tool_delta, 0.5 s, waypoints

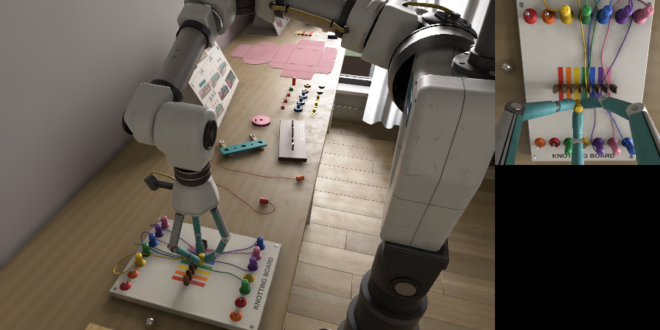R -89 580 486, -1 100 1, 72 0 69, 8, tips 0 -10 198, 9 6 199, -9 5 199. Base. Camera 645, 0 59 81, 100 -1 0

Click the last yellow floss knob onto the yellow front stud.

R497498489500499500499t500514495i480489491m520488491 B500500500
